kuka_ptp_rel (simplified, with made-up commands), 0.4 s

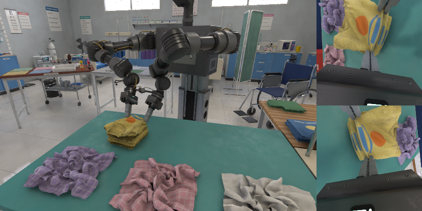R joints 84 30 -115 126 -45 -51 67, 474 -116 866, 51 30 -81, 83 10 55, 3. L joints 93 -14 -125 115 -76 -43 145, 452 -1 865, 58 -9 -81, -80 -22 -55, 2. Torso joints 751. Base. Camera 1086 540 1277, -75 -55 -37, -59 81 0

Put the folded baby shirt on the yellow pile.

R: PTP_REL {A1 -2.00, A2 0.66, A3 -0.03, A4 0.45, A5 2.21, A6 -3.13, A7 -2.31}
R: GRIP(2.8)
L: PTP_REL {A1 -0.99, A2 -2.07, A3 -1.62, A4 -0.16, A5 -2.11, A6 -1.45, A7 3.59}
L: GRIP(3.0)
